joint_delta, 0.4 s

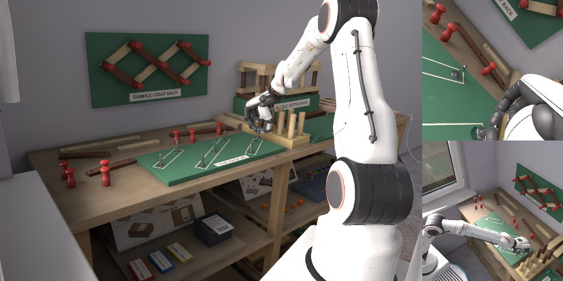R joints 48 28 92 25 29 -72, 575 -495 52, -1 -21 -98, 97 -22 3, 0, tips 24 52 154, 26 78 157, 9 64 92, -14 59 82, -31 59 74. Torso joints 371. Base. Camera -38 579 444, 59 -74 -34, -77 -63 3

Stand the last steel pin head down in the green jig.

R499506505516488489501t500503499i501496498m500500500r500500500l501500500 B500500500
